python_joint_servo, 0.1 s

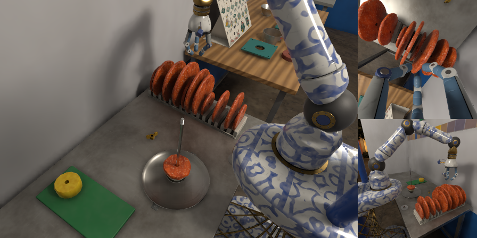R joints 8 39 -27 80 18 66 -36, 542 -228 297, -1 0 -100, 100 -2 -1, 26, tips 0 -21 147, 18 10 147, -18 11 147. Torso joints 590. Base. Camera 173 558 767, 33 -62 -71, -85 -53 7
arm.servo_j([0.136, 0.683, -0.478, 1.393, 0.318, 1.154, -0.635])
arm.gripper.move(0.026)
arm.move_thumb(0.000, -0.021, 0.147)
arm.move_index(0.018, 0.010, 0.147)
arm.move_middle(-0.018, 0.011, 0.147)
torso.move(0.590)
base.move(0.000, 0.000, 0.000)

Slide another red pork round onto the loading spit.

arm.servo_j([0.161, 0.828, -0.448, 1.151, 0.344, 1.237, -0.574])
arm.gripper.move(0.025)
